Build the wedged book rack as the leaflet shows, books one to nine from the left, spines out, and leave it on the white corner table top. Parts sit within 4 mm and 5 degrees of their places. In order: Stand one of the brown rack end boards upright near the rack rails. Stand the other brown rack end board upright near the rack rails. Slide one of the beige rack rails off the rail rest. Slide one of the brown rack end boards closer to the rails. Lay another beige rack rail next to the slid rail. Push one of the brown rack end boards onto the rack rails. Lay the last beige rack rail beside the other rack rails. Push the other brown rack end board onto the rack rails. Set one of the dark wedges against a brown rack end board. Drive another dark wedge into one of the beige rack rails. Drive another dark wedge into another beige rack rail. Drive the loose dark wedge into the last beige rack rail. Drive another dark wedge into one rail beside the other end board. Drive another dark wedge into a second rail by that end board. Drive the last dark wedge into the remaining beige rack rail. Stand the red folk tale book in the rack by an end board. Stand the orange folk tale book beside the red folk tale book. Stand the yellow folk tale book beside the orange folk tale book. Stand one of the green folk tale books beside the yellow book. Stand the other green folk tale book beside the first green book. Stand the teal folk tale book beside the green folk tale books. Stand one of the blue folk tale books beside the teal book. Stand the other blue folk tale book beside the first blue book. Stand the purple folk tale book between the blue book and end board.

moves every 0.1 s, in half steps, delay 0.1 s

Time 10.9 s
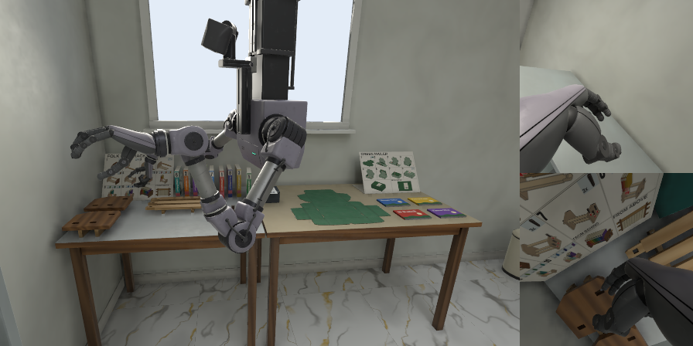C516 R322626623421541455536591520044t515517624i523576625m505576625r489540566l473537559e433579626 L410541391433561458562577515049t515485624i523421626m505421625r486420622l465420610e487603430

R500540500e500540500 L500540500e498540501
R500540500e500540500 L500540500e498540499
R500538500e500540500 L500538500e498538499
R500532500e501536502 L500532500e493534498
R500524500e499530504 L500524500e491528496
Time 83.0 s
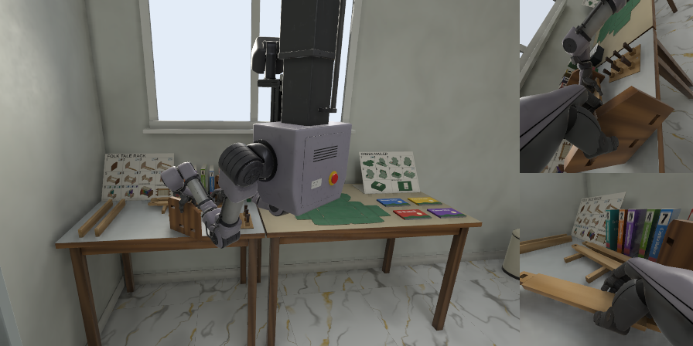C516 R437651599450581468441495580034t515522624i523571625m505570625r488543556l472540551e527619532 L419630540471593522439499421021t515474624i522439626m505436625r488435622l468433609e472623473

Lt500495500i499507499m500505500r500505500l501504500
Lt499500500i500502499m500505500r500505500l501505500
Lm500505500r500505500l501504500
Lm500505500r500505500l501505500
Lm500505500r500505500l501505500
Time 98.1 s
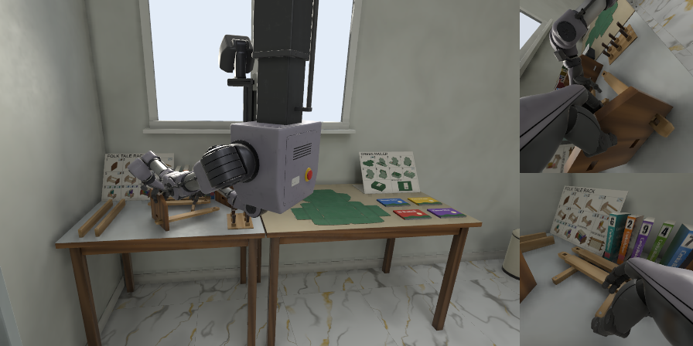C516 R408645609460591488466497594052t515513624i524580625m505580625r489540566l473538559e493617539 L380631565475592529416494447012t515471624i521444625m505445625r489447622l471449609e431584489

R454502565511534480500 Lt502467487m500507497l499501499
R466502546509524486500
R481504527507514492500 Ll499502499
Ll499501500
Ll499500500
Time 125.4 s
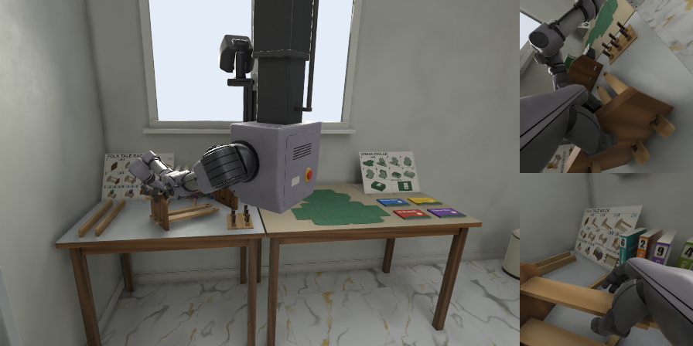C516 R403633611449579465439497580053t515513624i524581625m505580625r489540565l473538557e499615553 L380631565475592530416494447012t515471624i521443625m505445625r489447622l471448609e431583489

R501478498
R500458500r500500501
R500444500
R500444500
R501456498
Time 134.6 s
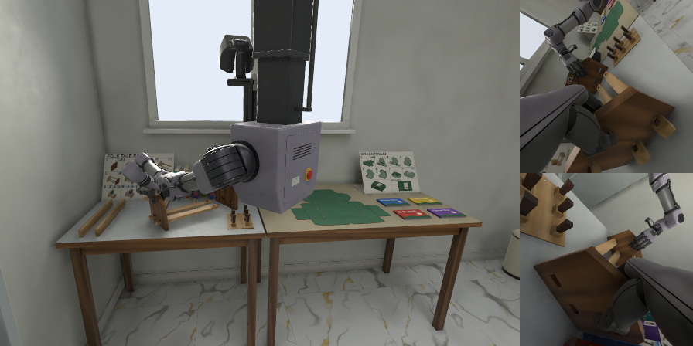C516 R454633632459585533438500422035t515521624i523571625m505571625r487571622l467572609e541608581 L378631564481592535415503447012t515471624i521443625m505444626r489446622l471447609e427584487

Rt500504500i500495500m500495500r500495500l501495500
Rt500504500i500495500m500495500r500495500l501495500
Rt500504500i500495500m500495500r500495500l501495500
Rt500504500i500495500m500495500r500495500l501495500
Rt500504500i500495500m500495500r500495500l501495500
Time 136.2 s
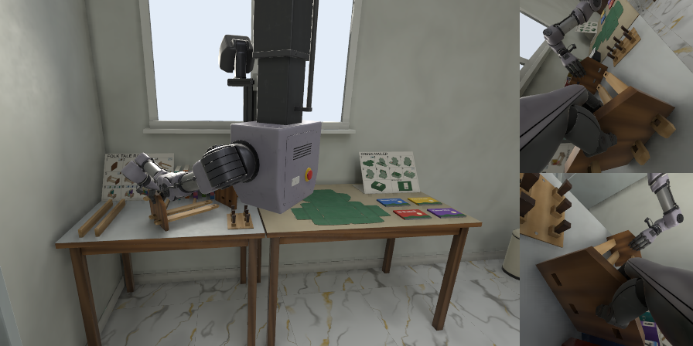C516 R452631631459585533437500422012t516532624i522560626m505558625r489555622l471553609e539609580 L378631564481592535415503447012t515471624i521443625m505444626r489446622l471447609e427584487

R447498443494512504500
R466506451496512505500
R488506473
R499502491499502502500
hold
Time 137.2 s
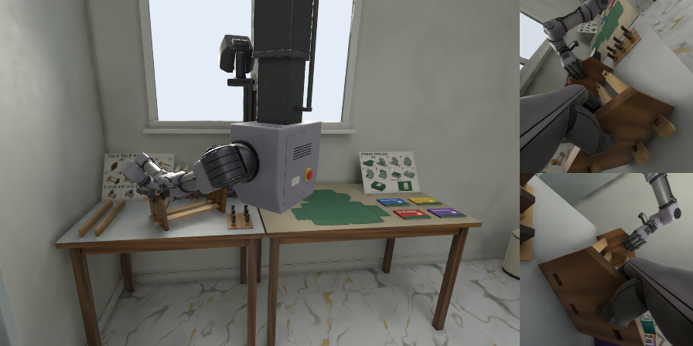C516 R442631620459584534432496427012t516532624i522560626m505558625r489555622l471553609e533615572 L378631564481592535415503447012t515471624i521443625m505444626r489446622l471447609e427584487

R487500489501492492500
R490502491501494492500
R494500494501496496500
hold
hold
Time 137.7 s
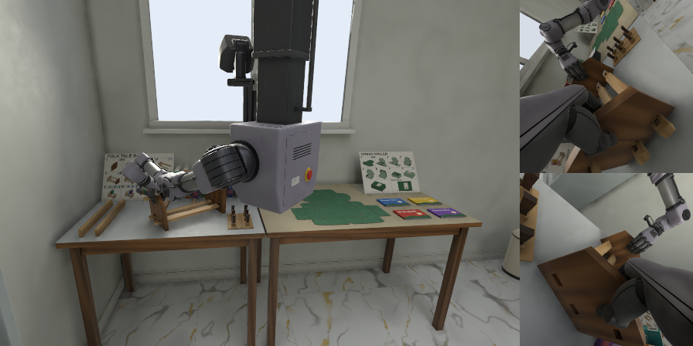C516 R440632618461586533435499424012t516532624i522560626m505558625r489555622l470554609e528615571 L378631564481592535415503447012t515471624i521443625m505444626r489446622l471447609e427584487

hold
hold
R497498495500502500500
R494498492499504502500
R492498491
R492500491500502500500
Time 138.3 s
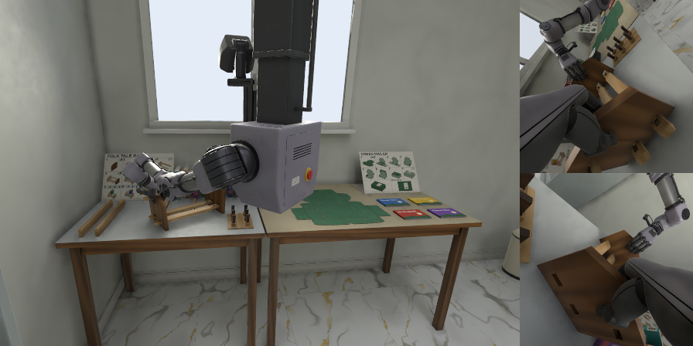C516 R439631617461586533434499425012t516532624i522560626m505558625r489555622l470554609e527616570 L378631564481592535415503447012t515471624i521443625m505444626r489446622l471447609e427584487

R492500493
R492500493
R492498493501500498500
R492498493
R490498492503500497500
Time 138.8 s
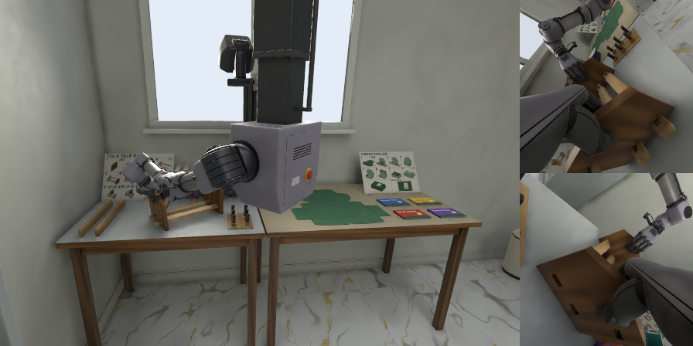C516 R437631616462586534434500425012t516532624i522560626m505558625r489555622l470554609e524616568 L378631564481592535416502447012t515471624i521443625m505444626r489446622l471447609e427584487

R490498491 Lt505470489r500506497
R490498491501498498500
R492498491501498498500
R492498491
R492498491
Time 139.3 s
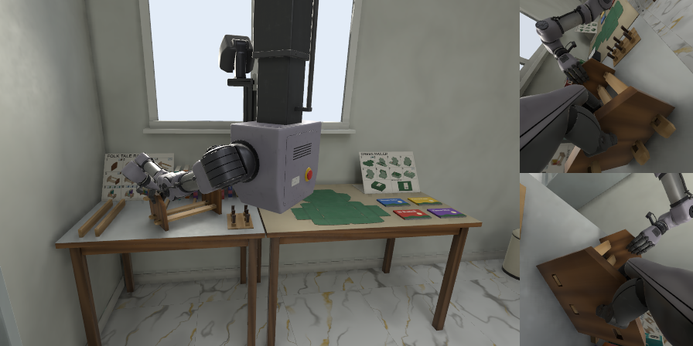C516 R434631614463586535434502425012t516532624i522560626m505558625r489555622l470554609e520617566 L378631564481592535415502447012t515471624i521443625m505445626r489446622l471447609e427583487

R492500493
R492500491
R490498491
R490498491t501531487m500492497r501493497
R492498491
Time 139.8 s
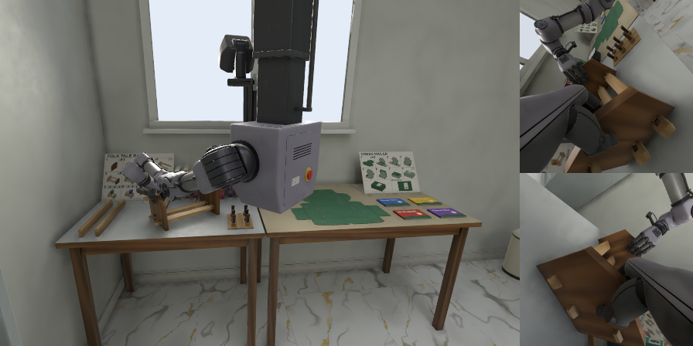C516 R431631612463586535434502425012t516532624i522560626m505558625r489555622l470554609e517617564 L378631564481592535415502447012t515471624i521443625m505445626r489446622l471447609e427583487

R494500492
R496500494
hold
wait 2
R497500497 L504516495496500501500
R494500494 L505516497495500503500
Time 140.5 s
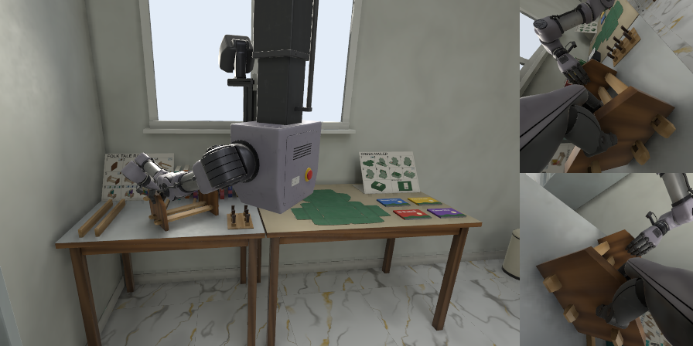C516 R430632611463586535434502425012t515532624i522560626m505558626r489555622l470554609e516617563 L378631564480592535415502447012t515471624i521443625m505445626r489446622l471447609e427583487

R492500491 L507516498495500503500
R494500492 L507516498495500503500t504469488i499518492m500510495r500504498
R494500492 L507516498
R494500492
R496502494 L505516497497500501500
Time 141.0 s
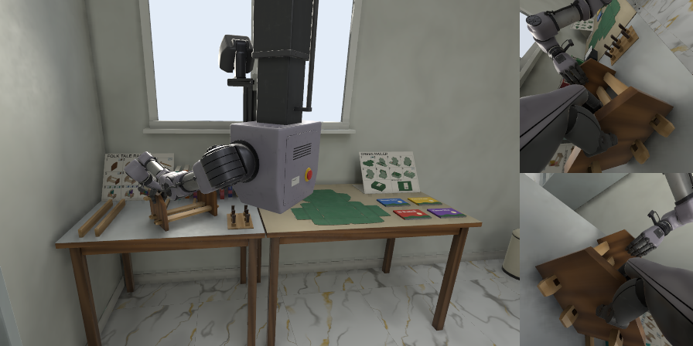C516 R428632609463586535434502425012t515532624i522560626m505558626r489555622l470554609e514618561 L379631564478592532415498447012t515471624i521444625m505445625r489447621l471447609e429584488

R499502497 L507516498
R501502498502500501500
R501500498 L505514497498500499500
hold
hold
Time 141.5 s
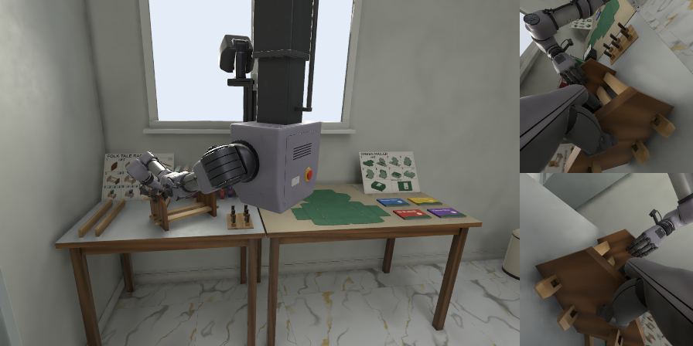C516 R428633609463586536434503425012t515531624i522559626m505558626r489555622l470554609e513618561 L379631565476592531416496446012t515471624i521444625m505445625r489447621l471447609e430584488

L505514497498500499500
R501500496498502499500
L507514498496500501500
hold
R503500497
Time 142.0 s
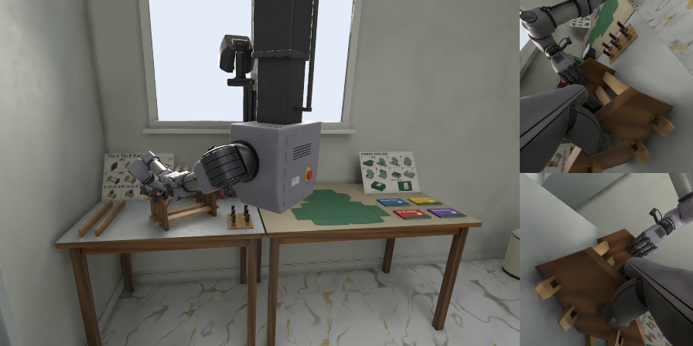C516 R428633609464586535433503425012t515531624i522559626m505557626r489555622l470554609e513618561 L380631565475592530416494446012t515471625i521444625m505445625r489447621l471447609e431584489

L505514497
hold
hold
R499500497
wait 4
R498500499
R497500501
hold
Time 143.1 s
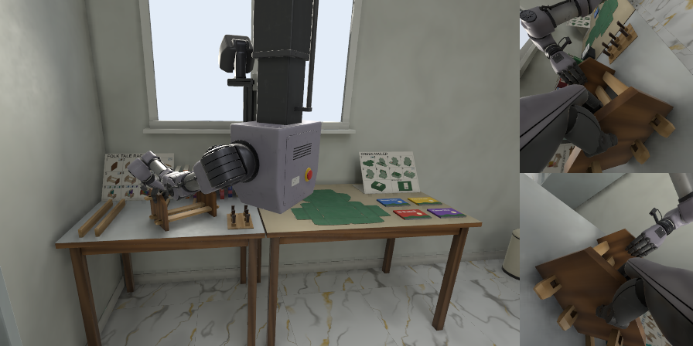C516 R428633609464586535433503425012t515531624i522559626m505557625r489555622l470554609e513618561 L380631565475592530416494446012t515471625i521444625m505445625r489447621l471447609e431584489

Lt503468488r500503499
hold
hold
hold
R501502496
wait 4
R502502494
hold
hold
hold
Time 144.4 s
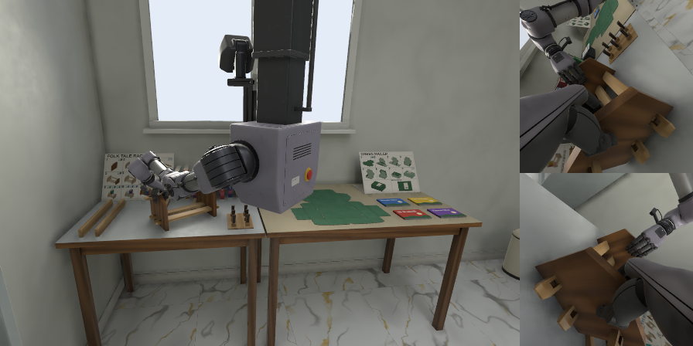C516 R428633609464586536433503425012t515531624i522559626m505557625r489555622l470554609e513618561 L380631565475592530416494446012t515471625i521444625m505445625r489447621l471447609e431584489

R503500499500500500500 L503500499500500500500
hold
R501500498
L501500498
R500498500 L500498500
Rr501492496
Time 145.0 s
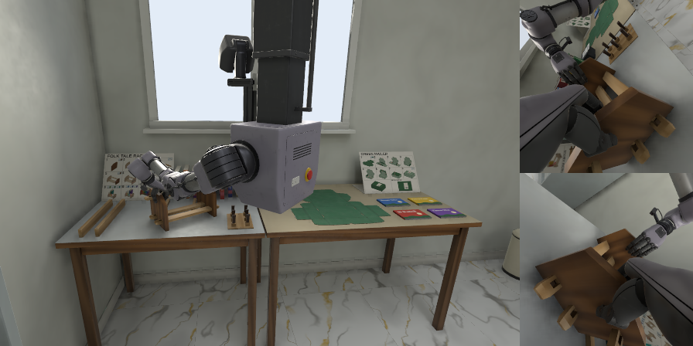C516 R428633609464586536433503426012t515531624i522559626m505557626r489555622l470554609e513618561 L380630565475592529416494446012t515471625i521444625m505445625r489447621l471447609e431584489

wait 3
R500500500t501516495i499491497m500496498r500496498 L500500500t501483496i499509497m500505498r500502499
Rt500499500i500499500m500499500r500499500 Lt500501500i500501500m500501500r500501500
Ri500501500m500501500r500501500l500501500 Li500499500m500499500r500499500l500499500
L500502500r500499500
Rt499500500i500501500m500501500r500501500l500502500 Lt500500499i500499499m500499499r500498500l500498500
Ri500501500m500502500r500501500l500502500 Li500499500m500499500r500498500l500498500
Rt500496500i500505500m500505500r500505500l499505500 Lt500504500i500495500m500494500r500495500l499495500
Rt500494499i501508499m500509499r499511499l497512500 Lt500505500i501491500m500489500r499489500l498491501
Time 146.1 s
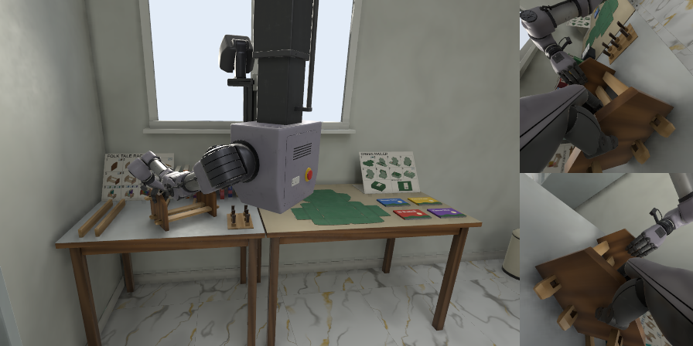C516 R428633609464586536433503425018t515528625i522562626m505560626r488557622l470556609e513618561 L380631565475592530416494446017t515474624i522441625m505443625r488444622l470445609e431584489

Rt500492499i501510499m500511499r499514500l498511501 Lt500507500i501489500m500488499r499485500l497486501
Rt500491500i501510500m500512500r499510500l497514501 Lt500507500i501488501m500487500r499489500l496483501
Rt500495500r499510500l498510500 Lm500491500r499490500
Lt500501500
Rl499503500 Li500498500
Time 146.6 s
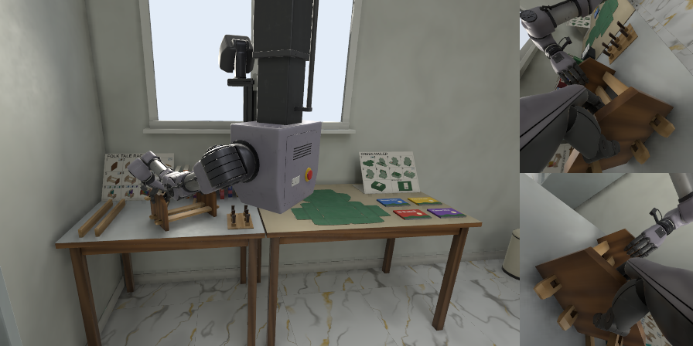C516 R428633609464586536433503425041t515518624i523575626m505575625r487573622l466574610e513618561 L380631565475592530416494446042t515483624i523426626m505426625r487427622l466426610e431584489

Rr500501500 Lr500498500
R501490498 L500492500
R501470498 L503480499499500497500l500499500
R498444499 L503456499
R497420501 L499426502
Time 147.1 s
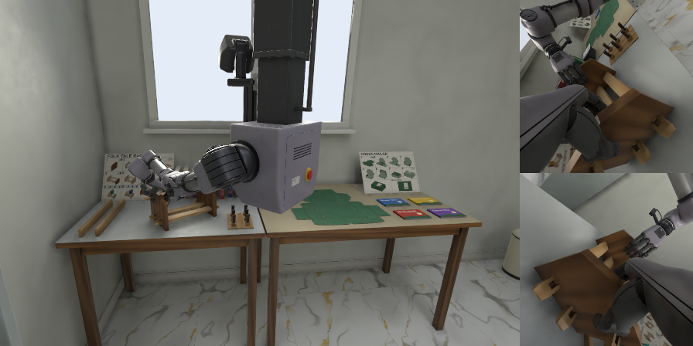C516 R428628609464586536433503425042t515518624i523575626m505575625r487576622l466576610e512617562 L380628564476593529416495446042t515482624i523425626m505425625r487424622l466424610e431583489

R499418502 L499418502
R499436502 L499436502
R500460500 L500462500
L501486498
R501498498
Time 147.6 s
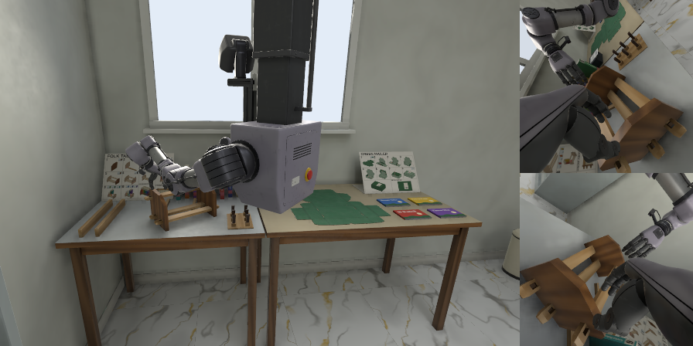C516 R428612609464586536433503426042t515518624i523575626m505575625r487576622l466576610e508612566 L380612565476593529416495446042t515482624i523425626m505425625r487424622l466424610e430579491

hold
L500500500
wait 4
R497500501
hold
hold
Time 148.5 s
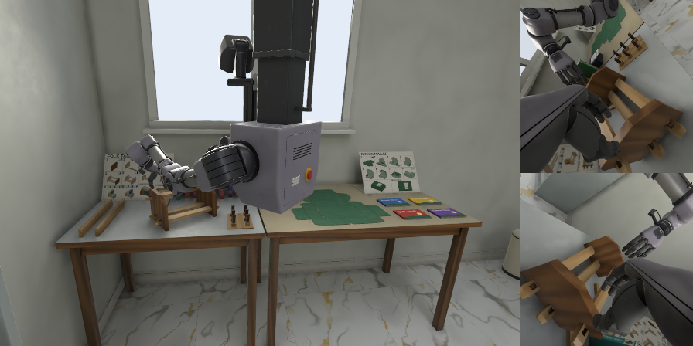C516 R428612609464586536433503425042t515518624i523575626m505575625r487576622l466576610e508612566 L380612565476593529416495446042t515482624i523425626m505425625r487424622l466424610e430579491

hold
Rt500499500i500502500m500499499 L503500499
Rt500493502i501509502m500490495r500494498l500499500
Rt500482501i502519501m500477480r502478487l503485496
Rt500476500i502524500m500471461r502467467l507466481
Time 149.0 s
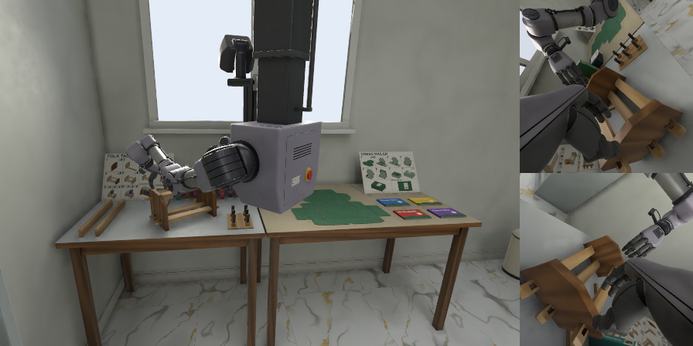C516 R428612609464586536433503425049t515511626i524584627m505564619r487567618l467572609e508612566 L380611564476593529416495446042t515482624i523425626m505425625r487424622l466424610e430580491

Rt501477498i502519498m500479456r502471453l507465463
Ri501512498m500492471r500487460l504478458
Rt500494498r500498477
Rm500500496r500500492l500499488
Rr500500497l500500495
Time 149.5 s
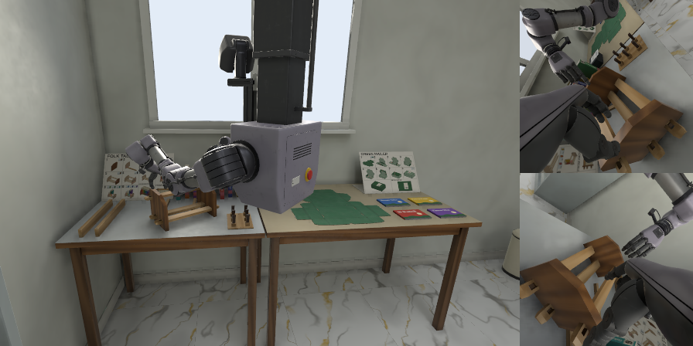C516 R428612609464586536433503425070t515489623i526603625m505544576r489540567l473537563e508612566 L380612564476593529416495446042t515482624i523425626m505425625r487424622l466424610e430580491

Rt500499500l500501496
hold
hold
hold
R504498499493510502500t500503501i500497500 L495488484506492500500
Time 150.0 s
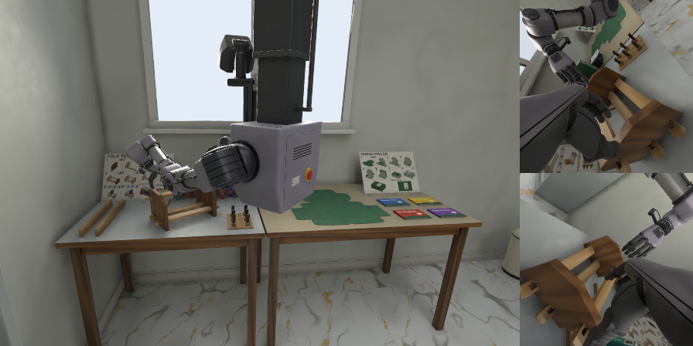C516 R428612609464586536433503425071t515488623i526603625m505544574r489540566l473538559e508612566 L380612564476593529416495446042t515482624i523425626m505425625r487424622l466424610e430580491

R509498499488522504500t500507501i499493500 L488474465513480498500
R514500496481534506500t500510501i499491500 L484464440521468494500
R518502495475544506500t500511500i499492499 L477452423526460492500
R521502494472550508500t500510500i499493499 L474444413530454491500
R523502493472552508500t500511500i499492500 L472440411532452492500
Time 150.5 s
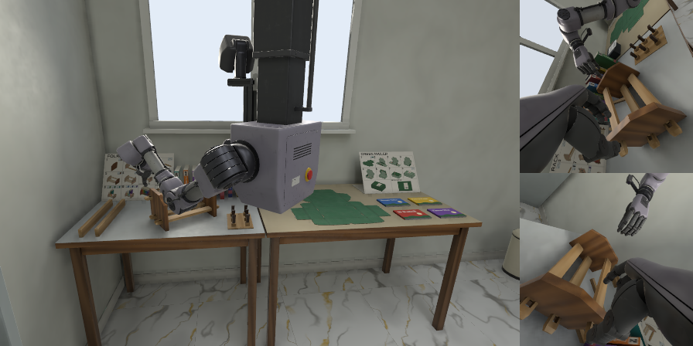C516 R432612608470591530413486453051t515501624i524591626m505544574r489540566l473538559e516616565 L375600548469587539437512424042t515482624i523425626m505425625r487424622l466424610e432599479

R528502492472552508500t500511500i499490500 L474440412530452491500
R530504491472552508500t500512500i499489500 L474440413530452491500
R531506489474552508500t500511500i499489500 L473440415532452492500
R532508487472552508500t500510500i499489500 L474440413532452494500
R534510486472552508500t500508500i499490500 L474440413532452494500
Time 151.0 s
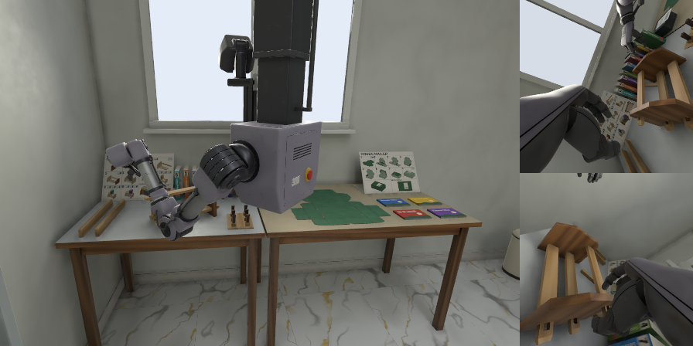C516 R440613605475595518404473506027t515517624i523575626m505544574r489540566l473538559e526623558 L368583525456577546477540411042t515482624i523425626m505425625r487424622l466424610e431613459

R537512485472552508500t500507500i500495500 L475440416532452492500
R537514483472550508500t500498500 L473440415532452492500
R540516481472550508500t500506499i499490498m500500499r500500499l500500499 L473440415532452494500
R542518480472552508500t500499500i500499500m500500501r500500501l500500501 L473440415532452494500
R545522479473552506500t500504500i500500501r500500501l500500501 L473438415530450493500
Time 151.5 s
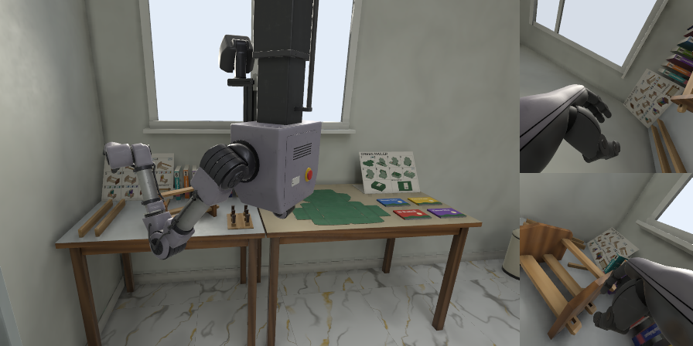C516 R451617599472596505422474557015t515524624i522564625m505544574r489540566l473538559e533629546 L360566502441567545519565427042t515482624i523425626m505425625r487424622l466424610e429618442

R544524476473550506500t500507499i499495499m500500499r500500499l500500499 L474440420530452493500
R544524476472552508500t500500501i500501500m500500499r500500499l500500499 L475446429527456494500
R547526473470552507500t500500501m500500499 L481458443520466496500
R550530470471552505500t500498501m500500501r500500501l500500501 L486470460515476499500
R549532467471552505500 L492484479508486501500
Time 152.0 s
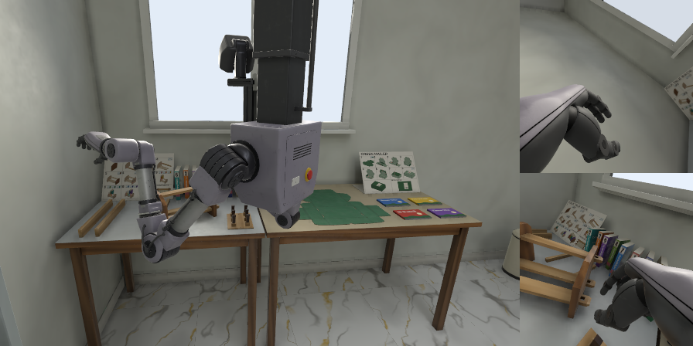C516 R464624592464593494461491591015t515525625i522567625m505544574r489540566l473538559e536634529 L354553484430562537544577454042t515482624i523425626m505425625r487424622l466424610e426616438

R550536464470552507500 L496494492
R552538464472550508500
R547536465475544505500
R537528472480536504500
R523520480487524502500
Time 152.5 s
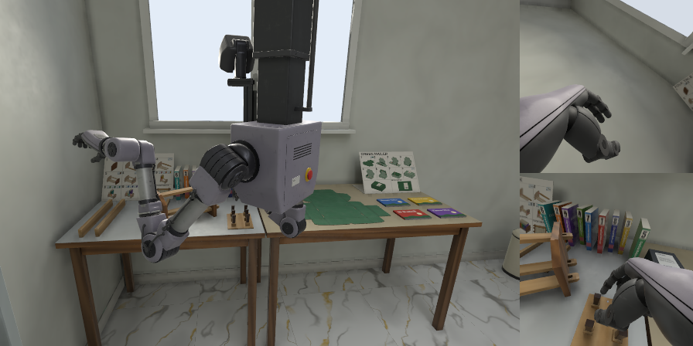C516 R476632583454588490504513599015t515525625i522567625m505544574r489540566l473538560e540634512 L354553483429561535544578455042t515482624i523425626m505425625r487424622l466424610e426616439

R511510491494510500500
R503502499498502499500
hold
hold
hold
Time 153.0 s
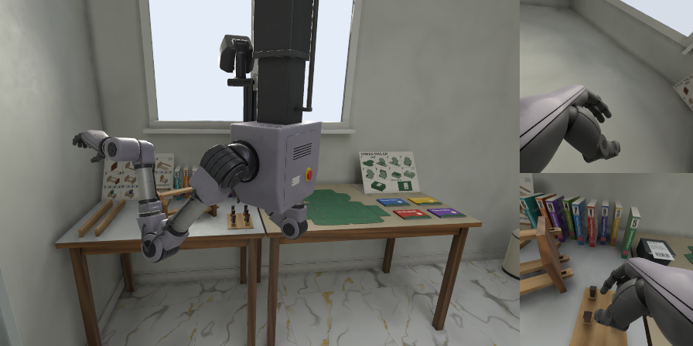C516 R478634582454588490508516598015t515525625i522567625m505544574r489540566l473538560e541634510 L354553483429561535544578455042t515482624i523425626m505425625r487424622l466424610e426616439

B499501499
R500500500 B491505495
B479512488
B468518482
B465520479
B472516483
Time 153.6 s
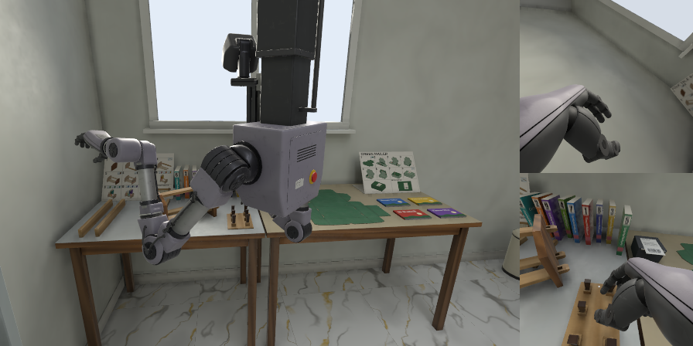C516 R487634573453588491512516598015t515525625i522567625m505544574r489540566l473538560e548634496 L360553480430561538543578454042t515482624i523425626m505425625r487424622l466424610e430616431

B485509491
hold
hold
hold
hold
